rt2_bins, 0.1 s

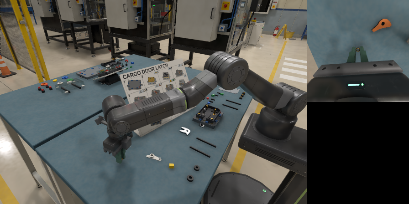R 504 598 28, 0 0 -100, 18 -98 0, 13. Base. Camera 141 887 553, 51 -69 -52, -80 -60 2

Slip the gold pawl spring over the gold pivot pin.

0 126 123 143 128 128 126 255 128 128 128
